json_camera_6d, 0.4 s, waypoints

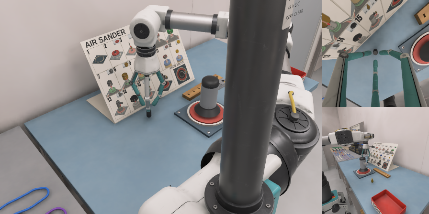R -44 -8 1050, 1 79 62, 87 30 -39, 29, tips 0 -21 199, 18 10 200, -18 11 200. Base. Camera 705, -1 -78 -62
{"arm": {"position": [-0.044, -0.008, 1.050], "rotation": [0.489, -0.542, 0.684, 0.872, 0.295, -0.389], "gripper": 0.029, "thumb": [0.000, -0.021, 0.199], "index": [0.018, 0.010, 0.200], "middle": [-0.018, 0.011, 0.200]}, "base": [0.000, 0.000, 0.000]}

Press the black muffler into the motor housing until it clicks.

{"arm": {"position": [-0.043, 0.009, 1.064], "rotation": [0.489, -0.542, 0.684, 0.872, 0.296, -0.389], "gripper": 0.029, "thumb": [0.000, -0.020, 0.200], "index": [0.016, 0.009, 0.200], "middle": [-0.017, 0.010, 0.200]}, "base": [0.000, 0.000, 0.000]}
